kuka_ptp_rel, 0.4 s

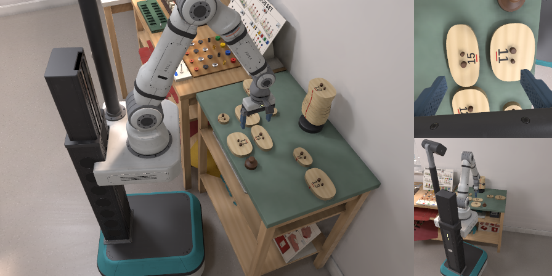R joints -9 21 127 0 32 82, 461 65 120, 0 0 -100, -96 -29 0, 97. Torso joints 486. Base. Camera 183 -897 1156, 6 65 -76, 100 -8 1

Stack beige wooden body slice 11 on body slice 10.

PTP_REL {A1 1.10, A2 3.40, A3 9.25, A4 -0.02, A5 -12.65, A6 -1.07}
